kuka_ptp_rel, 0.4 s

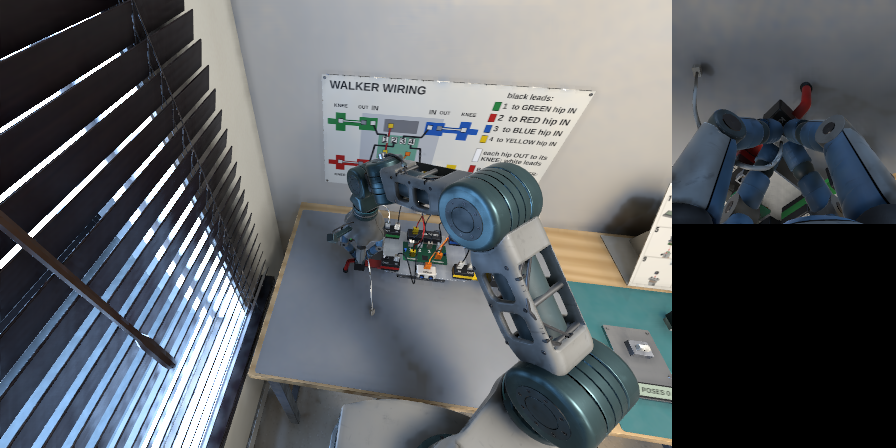R joints 38 -81 44 81 0 55 40, 531 209 111, 0 0 -100, 100 5 0, 5, tips 0 -15 157, 13 0 159, 0 9 155, -13 0 160. Torso joints 576. Base. Camera 17 178 804, 65 13 -75, 19 -98 0

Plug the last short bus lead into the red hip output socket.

PTP_REL {A1 0.16, A2 -0.33, A3 -0.79, A4 0.38, A5 0.03, A6 0.37, A7 0.14}
GRIP(0.0)
SET_thumb({thumb_x 0.0, thumb_y 6.1, thumb_z -3.6})
SET_index({index_x -9.1, index_y 0.0, index_z -9.7})
SET_middle({middle_x 0.0, middle_y -8.6, middle_z -8.2})
SET_ring({ring_x 10.2, ring_y 0.0, ring_z -9.7})
